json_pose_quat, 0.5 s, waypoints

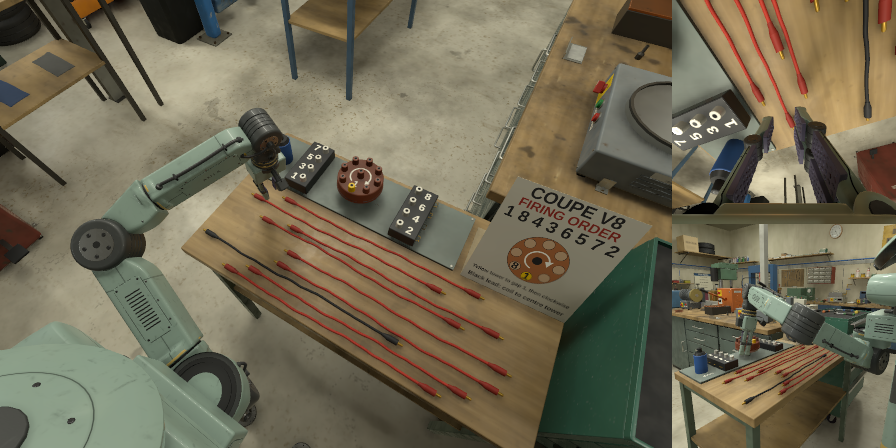R 680 234 129, 7 19 -98, -93 37 1, 26. Base. Camera 320 -214 851, 42 27 -86, 53 -85 -1
{"arm": {"position": [0.680, 0.234, 0.129], "rotation": [0.081, -0.558, 0.824, 0.061], "gripper": 0.026}, "base": [0.000, 0.000, 0.000]}

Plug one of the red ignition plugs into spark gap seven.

{"arm": {"position": [0.729, 0.207, 0.070], "rotation": [0.075, -0.689, 0.717, 0.076]}}
